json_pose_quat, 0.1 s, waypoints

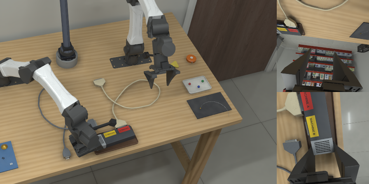R 492 14 822, -4 33 -94, 99 12 1, 56. L 372 299 973, 59 1 -81, 1 100 2, 70. Camera 1477 -368 2391, -58 30 -76, 32 94 13
{"right": {"position": [0.492, 0.014, 0.822], "rotation": [0.123, -0.652, -0.740, -0.113], "gripper": 0.056}, "left": {"position": [0.372, 0.299, 0.973], "rotation": [0.309, 0.010, 0.951, 0.008], "gripper": 0.070}}

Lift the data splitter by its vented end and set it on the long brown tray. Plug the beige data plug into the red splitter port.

{"right": {"position": [0.491, 0.014, 0.820], "rotation": [0.126, -0.650, -0.741, -0.114], "gripper": 0.046}, "left": {"rotation": [0.312, 0.016, 0.950, 0.006]}}
